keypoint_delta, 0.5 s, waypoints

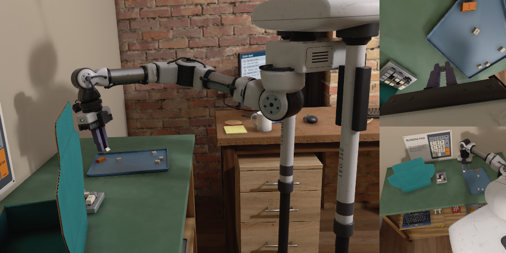R -300 371 1137, 15 99 -2, 44 -5 90, 13. Base. Camera 475, -1 27 96, 100 5 0

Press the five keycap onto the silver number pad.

R493500446507493474468504452 B500500500
